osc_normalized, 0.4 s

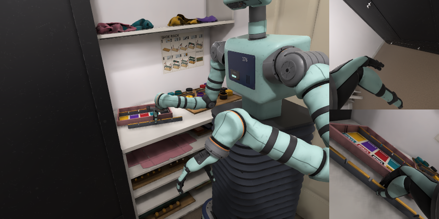R 408 -403 25, 20 -2 -98, -8 -100 0, 4, tips 13 32 105, 18 49 105, 3 48 106. L 417 310 162, 0 0 -100, -100 0 0, 81, tips 13 10 103, 18 -89 104, 3 -90 105. Base. Camera 575 722 590, -19 -90 -40, -97 24 -9

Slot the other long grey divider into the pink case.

[-0.001, 0.002, 0.015, 0.000, 0.000, 0.000, 1.00, 0.003, 0.028, -0.010, 0.000, -0.019, 0.001, 0.002, -0.012, -0.006, 0.000, 0.000, 0.000, 0.000, 0.000, 0.000, -1.00, 0.000, 0.000, 0.000, 0.000, 0.000, 0.000, 0.000, 0.000, 0.000, 0.000, 0.000, 0.000]
